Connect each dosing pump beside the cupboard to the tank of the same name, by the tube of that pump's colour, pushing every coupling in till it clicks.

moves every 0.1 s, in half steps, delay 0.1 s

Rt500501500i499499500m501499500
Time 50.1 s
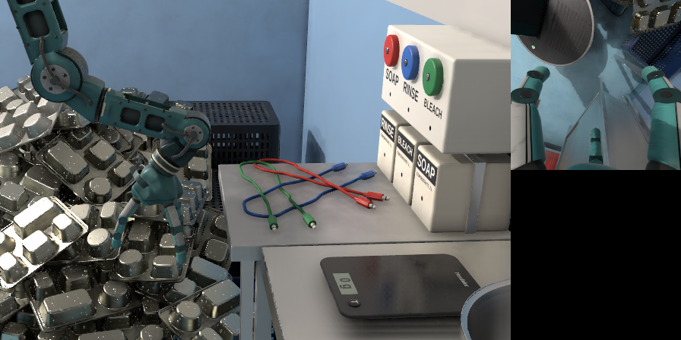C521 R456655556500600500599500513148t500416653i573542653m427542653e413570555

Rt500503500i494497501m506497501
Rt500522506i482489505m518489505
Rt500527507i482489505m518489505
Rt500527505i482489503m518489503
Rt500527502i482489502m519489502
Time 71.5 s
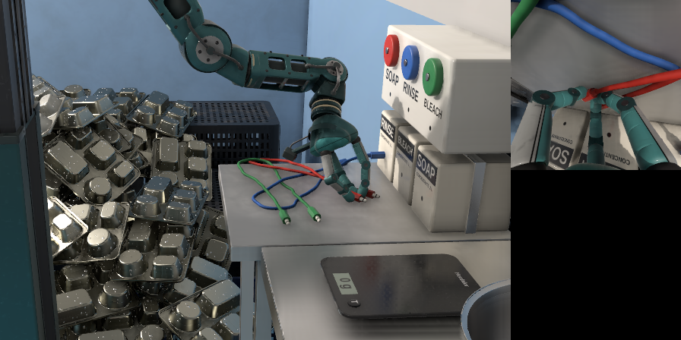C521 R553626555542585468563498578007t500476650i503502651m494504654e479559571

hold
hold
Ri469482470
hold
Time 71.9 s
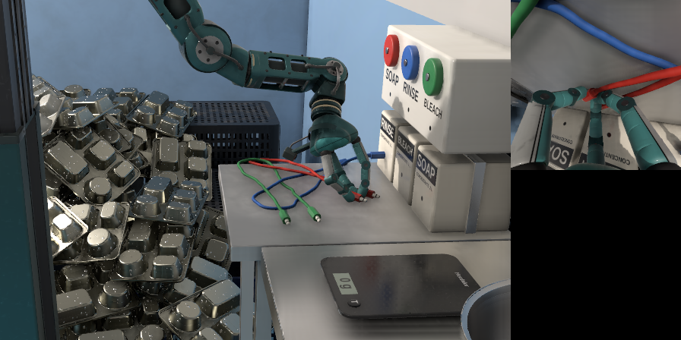C521 R553626555542585468563498578006t500476650i503502651m494504654e479559571

hold
hold
hold
hold
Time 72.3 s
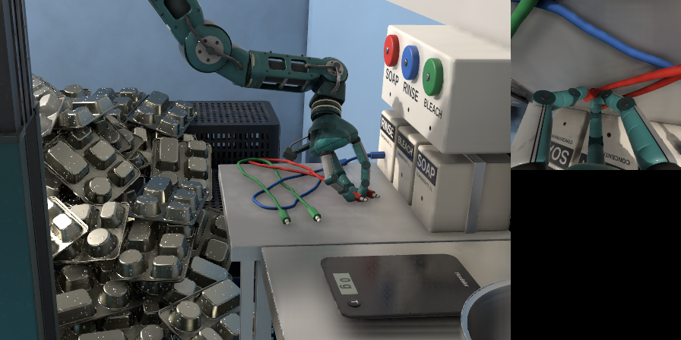C521 R553626555542585468563498578006t500477650i502501651m493504654e479559571

Rt500522489
hold
hold
hold
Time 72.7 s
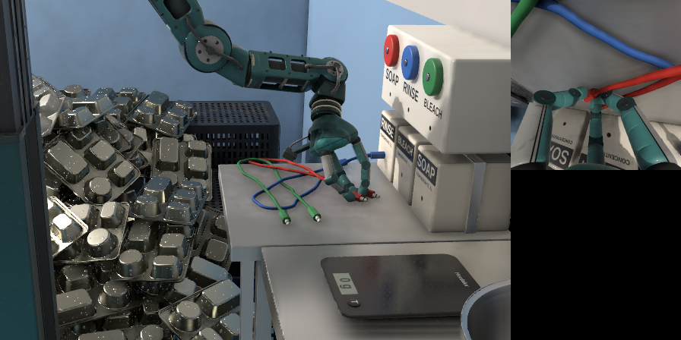C521 R553626555542585468563498578005t500478650i502501651m493504654e479559571

hold
hold
hold
hold
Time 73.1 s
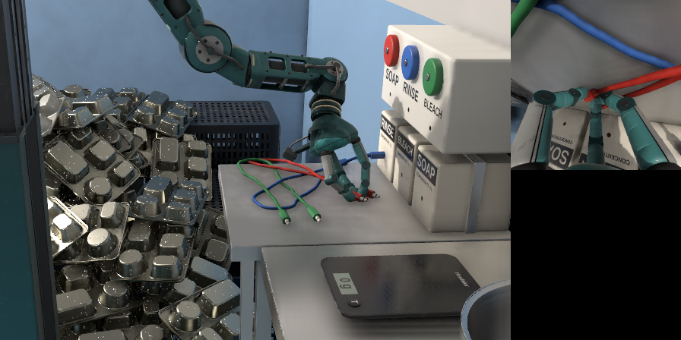C521 R553626555542585468563498578005t500477650i502501651m493504654e479559571

hold
hold
hold
hold
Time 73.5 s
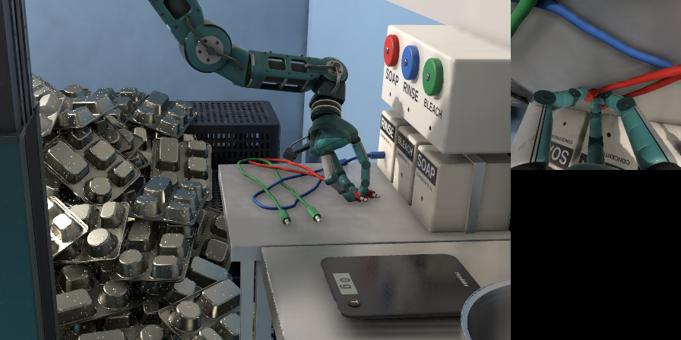C521 R553626555542585468563498578006t500477650i502501651m493504654e479559571

hold
hold
hold
hold
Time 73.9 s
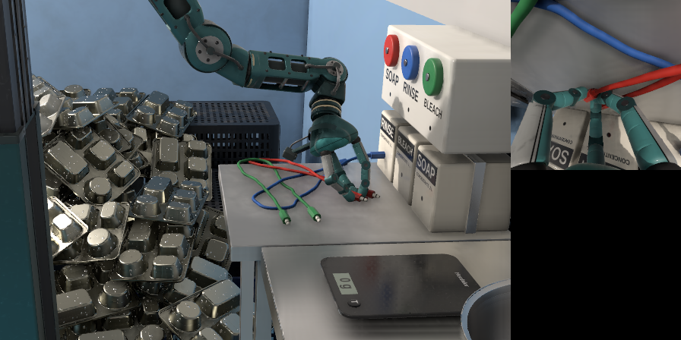C521 R553626555542585468563498578006t500477650i502501651m493504654e479559571

hold
hold
hold
hold
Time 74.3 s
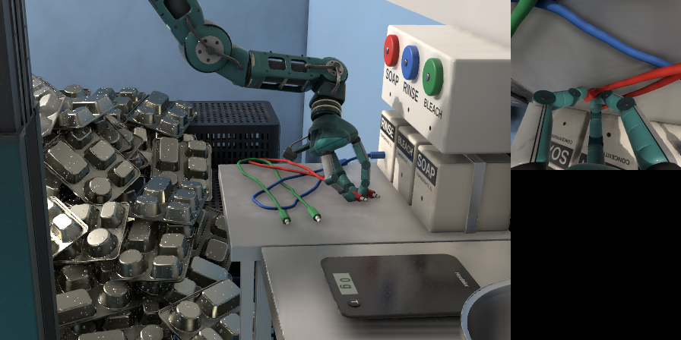C521 R553626555542585468563498578006t500477650i503501651m494504654e479559571

hold
hold
hold
hold
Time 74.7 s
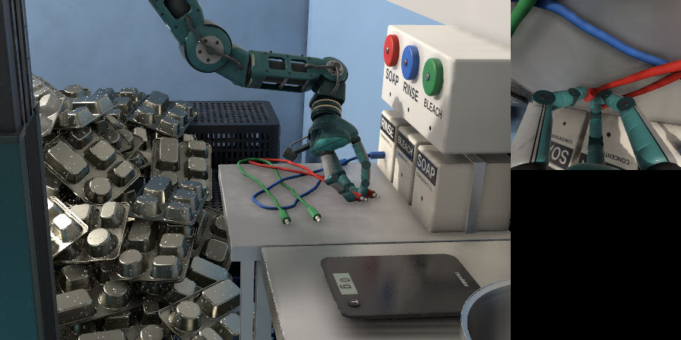C521 R553626556542585468563498578006t500476650i503502651m494504654e479559571

hold
hold
hold
hold
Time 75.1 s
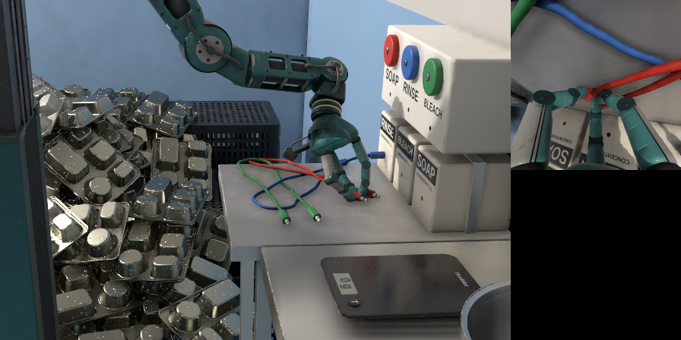C521 R553626556542585468563498578006t500476650i503502651m494504654e479559571

R498492500
R498474500
R501454504500496500500t500521490i470483473m534480469
R500442510498490500500t500516493i476486481m528484477
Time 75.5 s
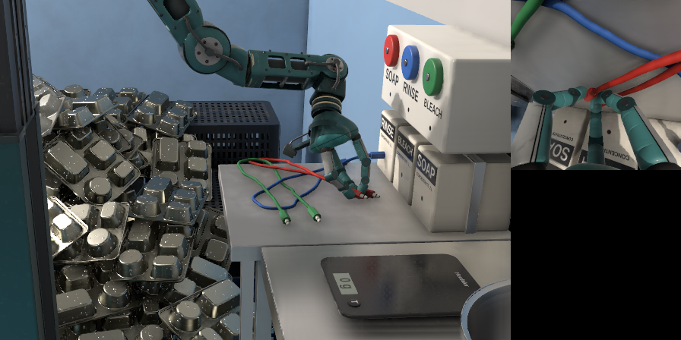C521 R553622556542585468562499578007t500476650i503502651m494504654e477560571

R498444526496480501500
R498454540494472501500t500519492i473484477m531482474
R501458547492468501500t500518492i474485478m530483475
R501458545492466501500t500516493i476486480m528484477
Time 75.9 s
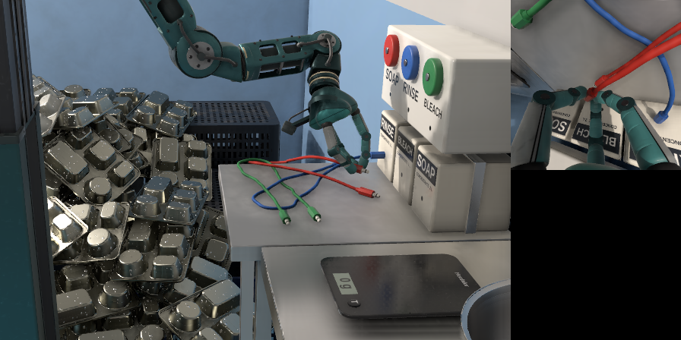C521 R553610562546584473548502588007t500476651i503502652m494504654e472562572

R503456545492466501500
R501456545491466503500
R501458545493466503500
R501458545494466501500
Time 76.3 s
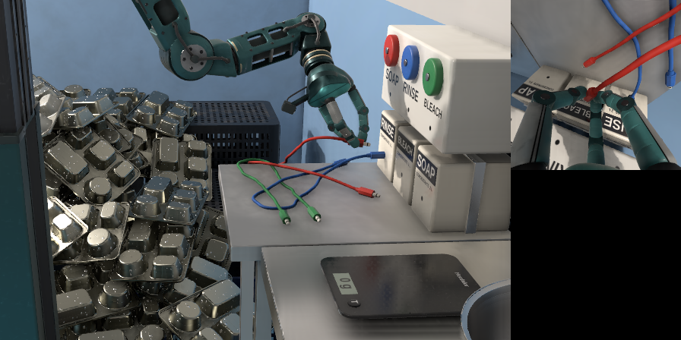C521 R553600572551584480524508597007t500476651i503502652m493504654e468564575

R501458545492466501500
R501458545492466501500
R503456545494466501500
R504458543494468501500
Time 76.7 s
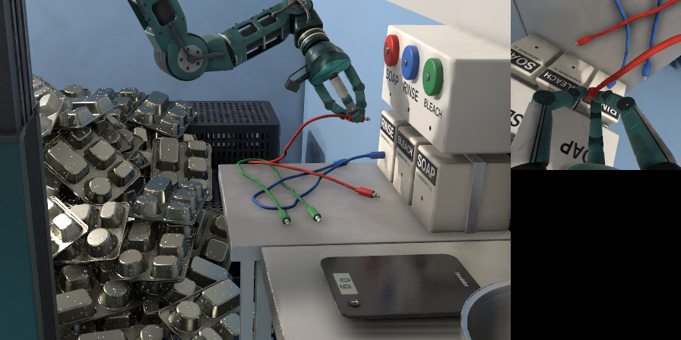C521 R554591583554583489498514599007t500476651i503502652m493504654e466564577

R515466537496474501500
R522474530496480501500
R518486517498488500500
hold
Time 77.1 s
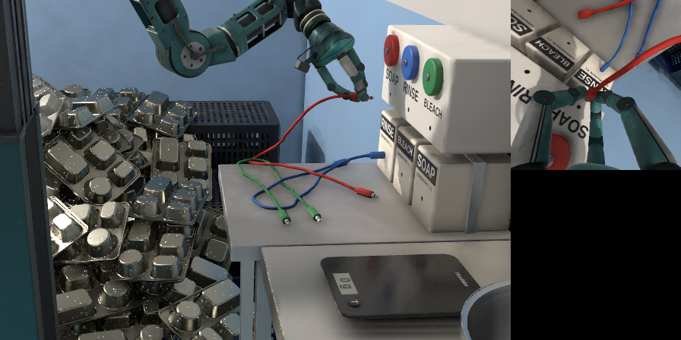C521 R557584590555584496480518596007t500476651i503502652m493504654e468563579

hold
hold
hold
hold
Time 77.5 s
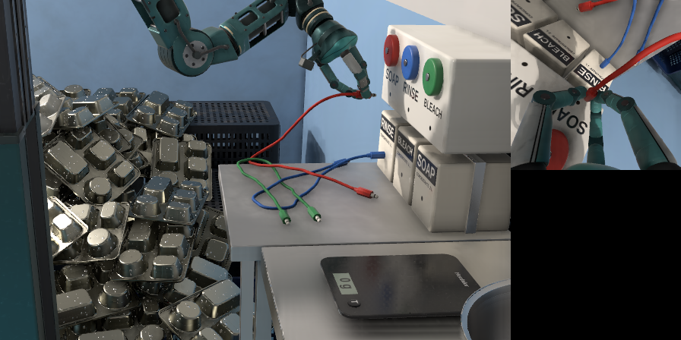C521 R557584590555583497480517596007t500476651i503502652m493504654e468563579

R500500500
hold
hold
hold
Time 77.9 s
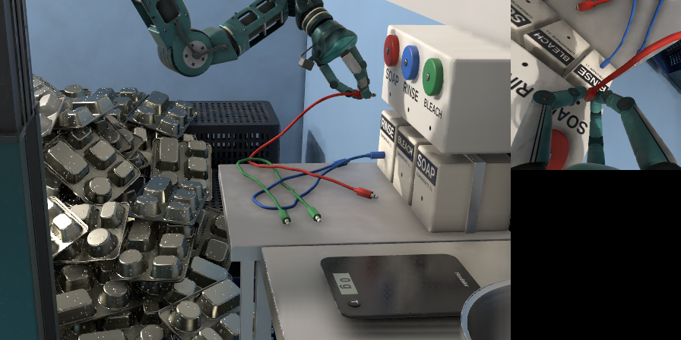C521 R557584590555583497480517596007t500476651i503502652m493504654e468563579

hold
hold
hold
hold
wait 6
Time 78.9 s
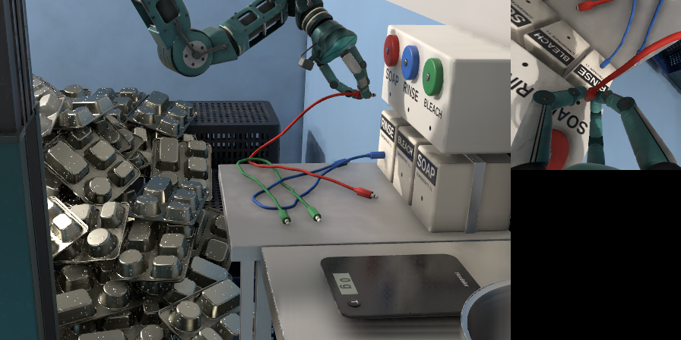C521 R557584590555583497480517596007t500476651i503502652m493504654e468563579

R508500501501510496500
R516498504501518490500
R519498507500520488500
R519500505500520490500
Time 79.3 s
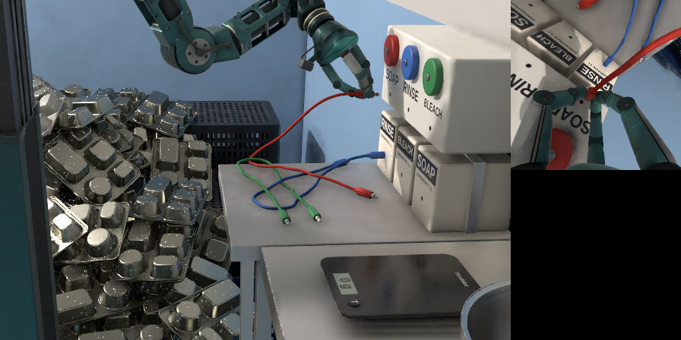C521 R560584591559580491491518598007t500476651i503502652m494504654e470561581

R519500505501514494500
R518500503
R518498501
R516498500
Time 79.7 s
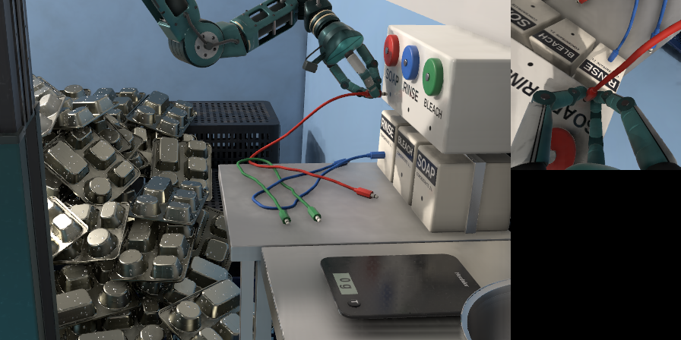C521 R564584592561579487498517598007t500476651i503502652m494504654e474558583

R516500500
R516500502
R512498502
Rt500519491i473484476m531482473
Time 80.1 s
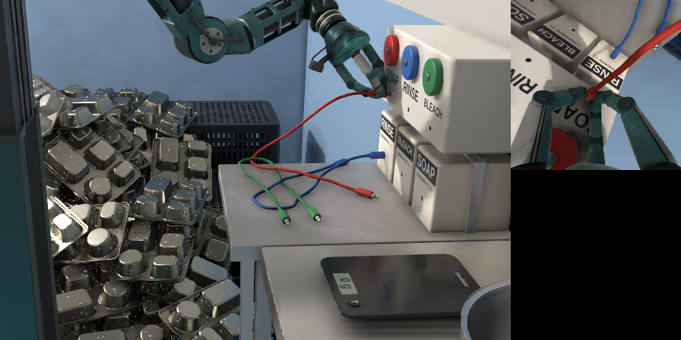C521 R566584592560579487498518598007t500476651i504502652m494504654e476557584

Rt500521490i470483473m534481470
Rt500524488i467481469m536479466
hold
hold
hold
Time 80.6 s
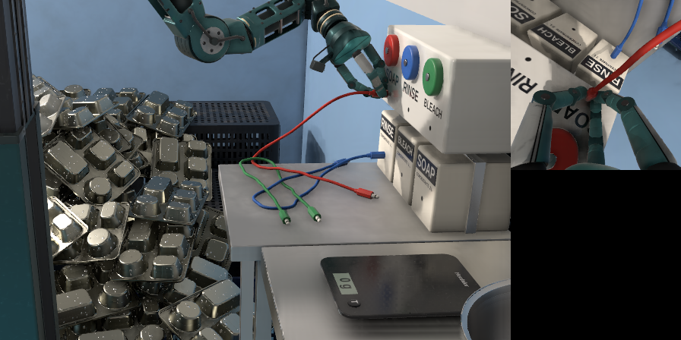C521 R567584592560579487498517598007t500476650i503502652m494504654e476557584

hold
R514500502
R522500501
R528498502
R534498503
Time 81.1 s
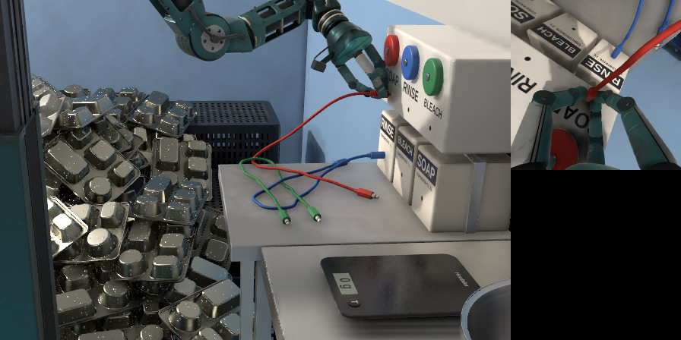C521 R567584592560579487498518598006t500476650i504502652m495503654e478556584

R538498504
R540500504
R540500504
hold
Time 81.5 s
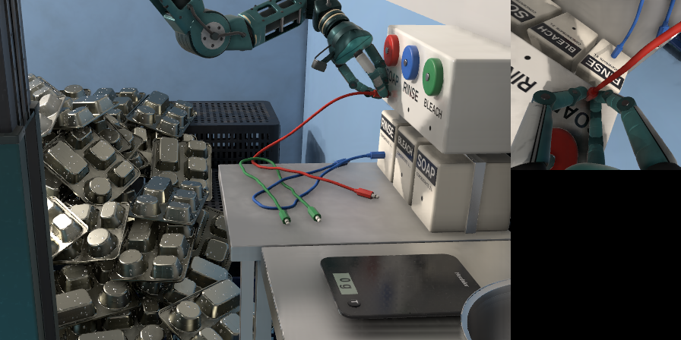C521 R567584592560579487498518598006t500477650i504502652m495503654e478555585

hold
hold
R526500502
R514500500
R506498499
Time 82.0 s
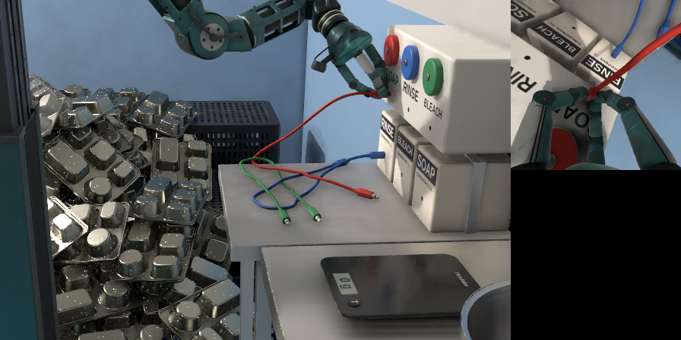C521 R567584592561579487497518598006t500477650i504502652m495503654e477556584

R500498500
R500498500
hold
hold
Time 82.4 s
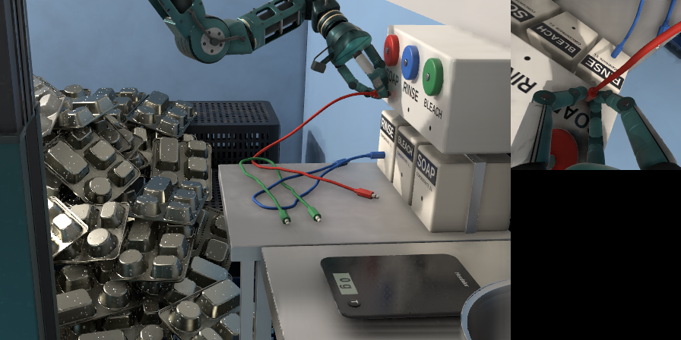C521 R567584592561579488497517598006t500477650i504502652m494503654e476557584

hold
Rt500490500i502501500m501499497
Rt500485500i503502500m492504500
Rt500485499
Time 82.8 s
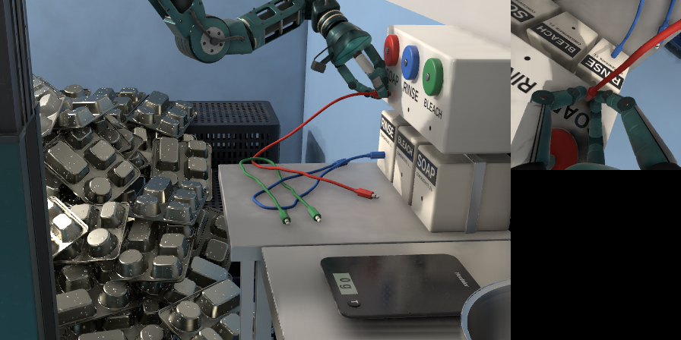C521 R567584592561579488498517598014t500469650i507504653m493504653e476557584

Rt500494500m492504500
Rt500505500
Rt500508501
Rt500507501m494503504
